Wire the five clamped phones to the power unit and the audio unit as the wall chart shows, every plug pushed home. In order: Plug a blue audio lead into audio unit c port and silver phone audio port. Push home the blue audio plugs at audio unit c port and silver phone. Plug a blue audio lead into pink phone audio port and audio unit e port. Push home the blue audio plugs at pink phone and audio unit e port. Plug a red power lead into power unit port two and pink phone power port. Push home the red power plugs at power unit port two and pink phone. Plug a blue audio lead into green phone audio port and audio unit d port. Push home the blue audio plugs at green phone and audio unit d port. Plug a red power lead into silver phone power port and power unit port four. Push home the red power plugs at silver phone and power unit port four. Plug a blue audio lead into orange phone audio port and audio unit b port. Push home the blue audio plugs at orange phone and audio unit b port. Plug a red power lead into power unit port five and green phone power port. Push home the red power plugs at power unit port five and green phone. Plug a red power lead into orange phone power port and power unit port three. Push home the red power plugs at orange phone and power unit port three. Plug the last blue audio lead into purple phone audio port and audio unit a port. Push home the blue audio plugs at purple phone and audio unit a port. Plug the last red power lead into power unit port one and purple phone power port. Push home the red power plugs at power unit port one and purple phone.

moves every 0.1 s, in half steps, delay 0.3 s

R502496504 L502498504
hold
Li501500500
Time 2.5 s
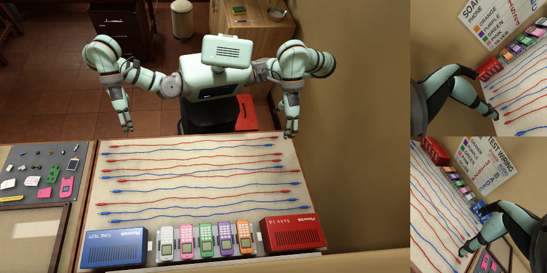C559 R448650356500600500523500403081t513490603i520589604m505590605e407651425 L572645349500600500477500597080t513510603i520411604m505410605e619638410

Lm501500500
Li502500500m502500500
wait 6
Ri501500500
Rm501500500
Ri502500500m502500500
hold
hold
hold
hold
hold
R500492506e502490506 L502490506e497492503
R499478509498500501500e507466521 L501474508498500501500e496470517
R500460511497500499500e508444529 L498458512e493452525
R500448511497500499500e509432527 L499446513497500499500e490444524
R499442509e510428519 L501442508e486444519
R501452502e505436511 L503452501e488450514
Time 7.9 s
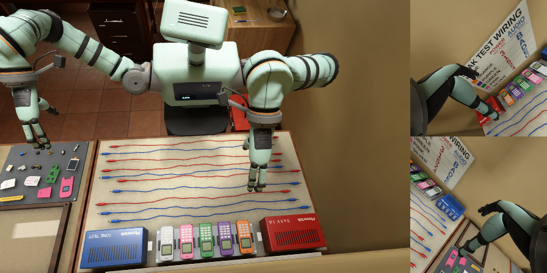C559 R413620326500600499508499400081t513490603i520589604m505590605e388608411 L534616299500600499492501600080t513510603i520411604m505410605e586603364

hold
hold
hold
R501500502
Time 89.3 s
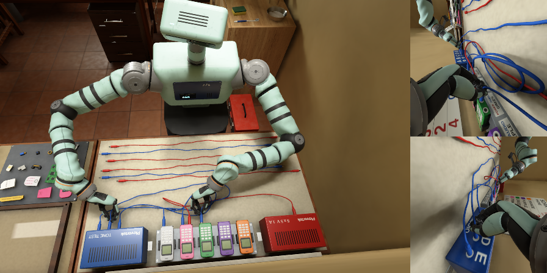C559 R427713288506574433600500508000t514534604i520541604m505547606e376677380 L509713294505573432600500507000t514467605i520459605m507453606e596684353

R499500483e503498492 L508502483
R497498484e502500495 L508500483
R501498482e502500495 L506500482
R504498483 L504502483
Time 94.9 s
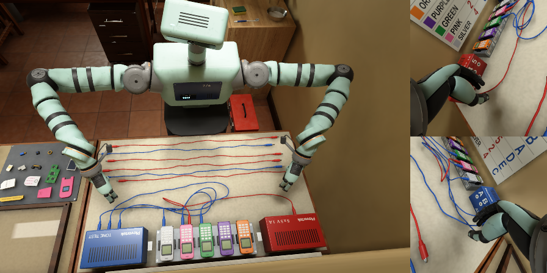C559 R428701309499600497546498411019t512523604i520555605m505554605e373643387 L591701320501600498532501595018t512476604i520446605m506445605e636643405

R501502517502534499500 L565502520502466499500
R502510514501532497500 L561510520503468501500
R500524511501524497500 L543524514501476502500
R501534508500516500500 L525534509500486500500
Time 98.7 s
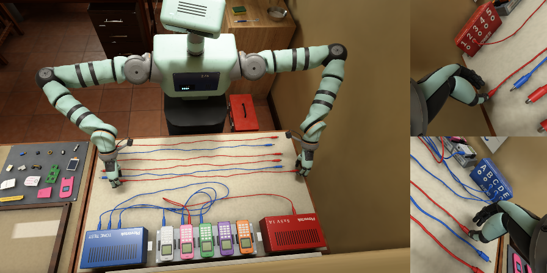C559 R427719326500600500506500400019t512523604i520555605m505554605e371654396 L612718339500600500493500600018t512476604i520446605m506445605e635641424

hold
Rt501503500i500499500m500498500
Rt501509498i500496499m500496498 Lt501497500i500502500m500502500
Rt502515495i499493498m500493497 Lt501491498i499504499m500505499
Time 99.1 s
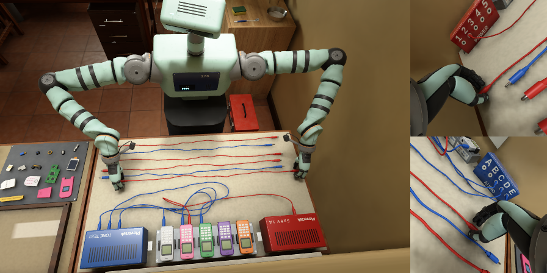C559 R428722326500600500506500400017t512525604i520555605m505554605e371657396 L612722339500600500493500600017t512475604i520446605m506445605e635643423

Rt502514496 Lt502485495i499507498m499507497
R500500500t500503499i500498500m500498500 Lt502487496m499505498
Rt499494502i501502501m500502501 Lt500499500i500501500m500501500
Rt499496501i501501501m500501501
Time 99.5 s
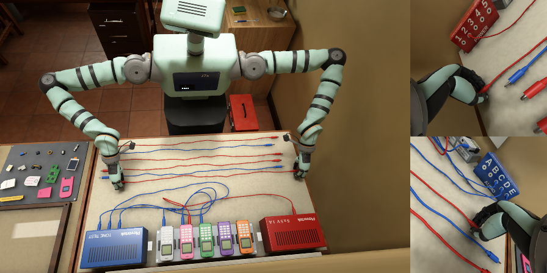C559 R428722326500600500506500400007t514532602i519551604m505551603e371657395 L612722339500600500493500600008t513469603i519449604m505449604e635643423

R500498504t500503499i500499500m500498500 L501498502t501495499i500503500m500503500
R500498504t501510497i499496499m500495498 Lt501490497i499505499m500505498
R500498504t501511496 L501498502
Rt501510497i499494498m500494498 Lt501489496i499507498m500506498
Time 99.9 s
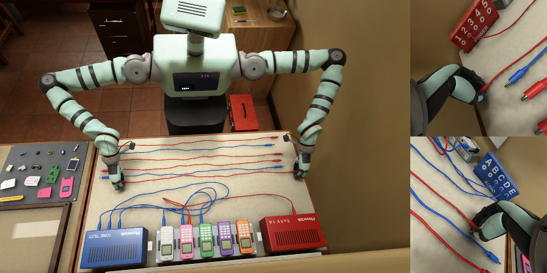C559 R428722326500600500506500400010t513529603i520552605m505551604e371657396 L612722339500600500493500600007t513469603i520449604m505449604e635643423

Ri499493498
hold
Rt500510497m499494498 Lt501489496
hold
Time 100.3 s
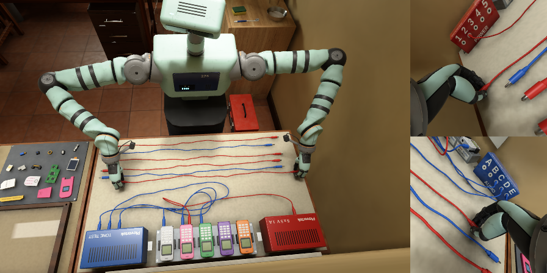C559 R428722326500600500506500400006t514532603i519551604m506550604e371656396 L612722339500600500493500600006t513468603i519450605m506450604e635643423

hold
R499474503 L501474502
R501446502 L499446503
R504432500500496500500t501511496i500493498m500494497 L496432500500504500500
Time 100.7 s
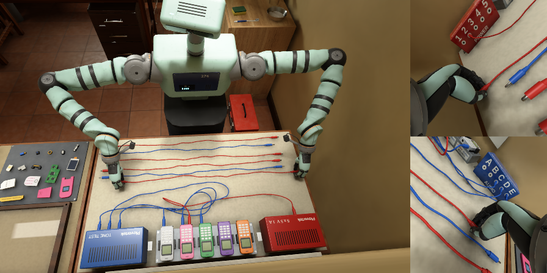C559 R428722326500600500506500400006t513532603i519551605m505550604e371656396 L612722339500600500493500600005t513469603i520450605m506450604e635643423

R510432498500490500500 L491432495500510500500
R524448490500478500500 L484446487500522500500
R536470483500470500500 L478468479500530500500
R541486478500466500500 L474486474500534500500
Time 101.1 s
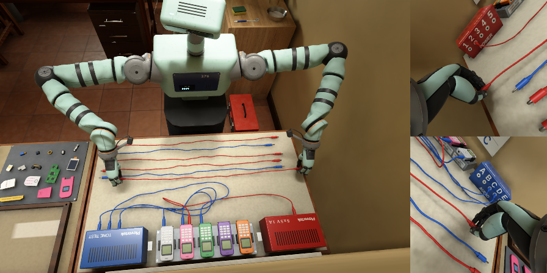C559 R429709326500600500510500400005t513531603i520550605m505549604e371649397 L611709338500600500496500600005t513469603i519450605m506450604e634636426

R541494478500464500500 L475494476500536500500
R540496481499464498500 L475496478500534500500
R541496483499466498500 L474496479498534501500
R541496483500466500500 L474496479498534501500
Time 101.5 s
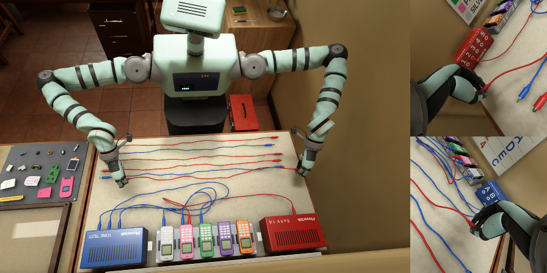C559 R437705321499600500535500406005t513531603i520550605m505549604e373653391 L606705333500600500522500598005t513469603i519451605m506450604e634640422

R541498483500466500500 L473498477500534500500
R540498481500466500500 L473498477500536500500
R540496481500466500500 L473496477498536501500
R539496484499466498500 L475496478500534500500
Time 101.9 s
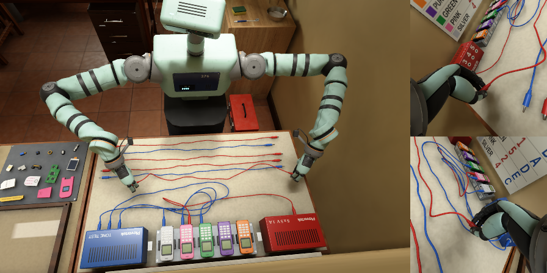C559 R447705317500600500558500419005t513531603i520549605m505549604e377659383 L600705327500600500546500589005t513469603i519451605m506450604e635646415

R539496484499466498500 L475496478500534500500
R540496481498466501500 L474496479498534501500
R540498481498466501500 L474496479499534498500
R538498482500466500500t501512495 L473496477499534498500e481522450
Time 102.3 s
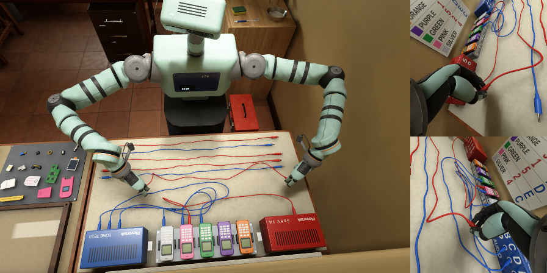C559 R456705312500600501578500437005t513531603i520549605m505549604e383665375 L594705322499600500569500573005t513469603i519451605m506450604e633654406

R540496481499464498500 L473496477500534500500
R541496483499466498500 L474496479500534500500
R539496484500466500500 L474496479500534500500
R538496482498466501500 L473496477500532500500
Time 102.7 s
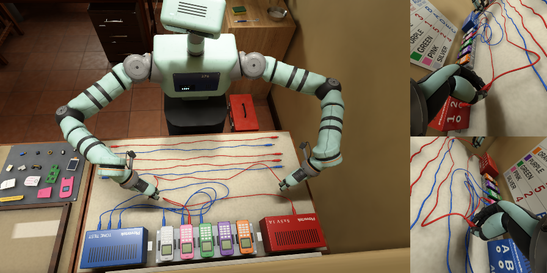C559 R465705307500600500592500461005t513531603i520549605m505549604e391669366 L588705316500600500586500552005t513469603i519451605m506450604e630659396

R540496481498466501500 L473496477497532499500
R541498478500466500500 L475498476499534498500
R540504477500468500500 L477504471500532500500
R530520468498476501500 L482520462500524500500
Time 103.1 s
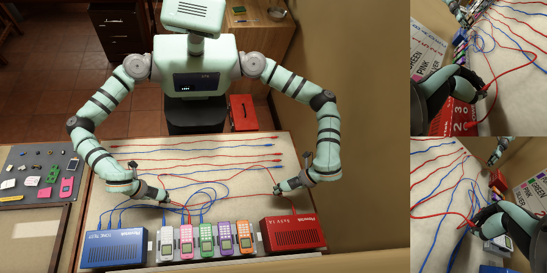C559 R474705302500600500599500487005t513532603i520550605m505549604e403671357 L582705311500600500596500528005t513469603i519451605m506450604e623663385

R521530456497484499500 L489532455499516498500
R512526456 L497524456
R504514464 L500512463t500488496m499506497
R499502483498500501500 L499504483
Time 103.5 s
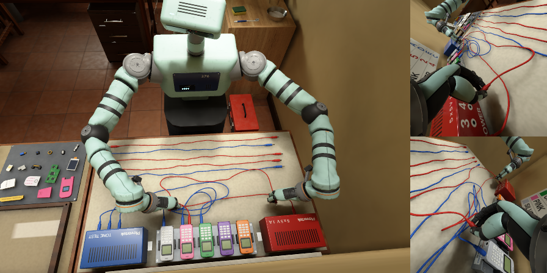C559 R481709294500600500600500507005t513532603i520550605m505549604e418673350 L579709302500600500600500508005t513469603i519451605m506450604e612667373

L499498498
R497496503
L500496504500500500500
hold
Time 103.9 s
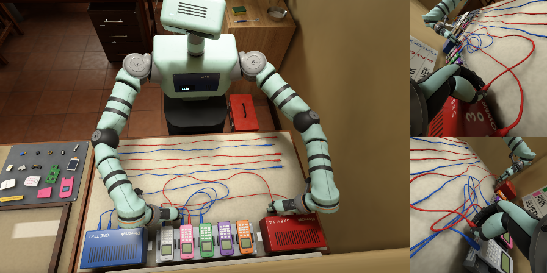C559 R482712289500600500600500508005t513532603i520550605m505549604e423673348 L579712296500600500600500508005t512469603i519451605m505450604e606667368

hold
hold
L497496503
hold
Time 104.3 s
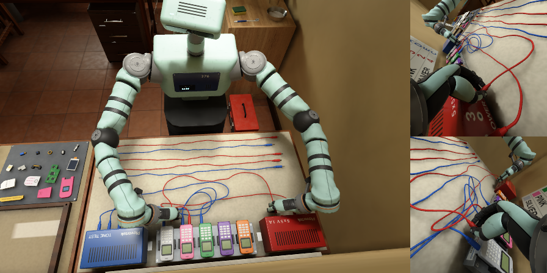C559 R482712289500600500600500507005t513532603i520550605m505549604e423673348 L579712296500600500600500508005t512469603i519451605m505450604e606667368

R498496505 L496496506
hold
R500496504
hold
hold
